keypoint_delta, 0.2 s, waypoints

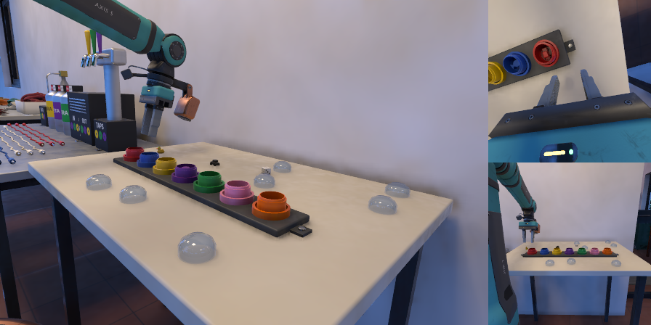R -257 116 811, -20 97 -17, -64 1 77, 42. Camera 191, 1 23 97, 100 -4 0

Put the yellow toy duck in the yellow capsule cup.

R495502538531509528535508532
